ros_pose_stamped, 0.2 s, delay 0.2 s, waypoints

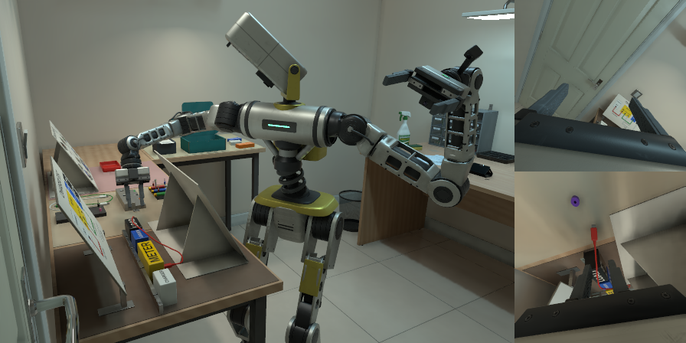R 305 -438 93, 31 39 -87, -78 62 0, 30. L 339 405 514, 91 -41 -11, -34 -85 40, 110. Base. Camera 1191 522 581, -84 -46 -28, -49 87 2
right_pose: {position: {x: 0.3047, y: -0.4376, z: 0.0935}, orientation: {x: -0.419, y: 0.871, z: 0.113, w: 0.232}}
right_gripper: {position: 0.0297}
left_pose: {position: {x: 0.3390, y: 0.4055, z: 0.5138}, orientation: {x: 0.743, y: -0.005, z: 0.611, w: 0.272}}
left_gripper: {position: 0.1100}
base: {forward: 0.0000, left: 0.0000, turn_left: 0.000}

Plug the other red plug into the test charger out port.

right_pose: {position: {x: 0.2967, y: -0.4463, z: 0.0702}, orientation: {x: -0.315, y: 0.876, z: 0.125, w: 0.343}}
left_pose: {position: {x: 0.3386, y: 0.4057, z: 0.5139}, orientation: {x: 0.743, y: -0.005, z: 0.611, w: 0.272}}
base: {forward: -0.0004, left: -0.0001, turn_left: 0.000}
